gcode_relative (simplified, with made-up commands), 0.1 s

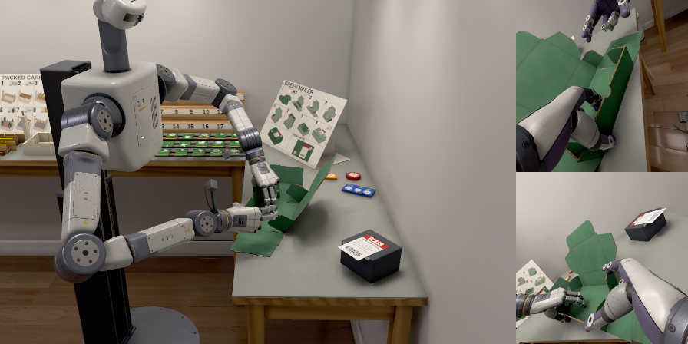R 453 -24 902, 2 96 -27, 100 -3 -3, 96, tips 16 -12 123, 24 106 124, 6 107 125, -10 40 66, -22 39 59. L 437 169 815, 2 -1 -100, -67 74 -3, 61, tips 15 -8 125, 23 -88 125, 6 -80 124, -10 -41 64, -21 -40 58. Base. Camera 736 -1294 1594, -19 89 -40, 98 21 0

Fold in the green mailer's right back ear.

T1 G91 G1 X6.5 Y9.5 Z1.2
T2 G91 G1 X0.0 Y0.0 Z0.0 A0.0 B0.0 C0.0 S60.0
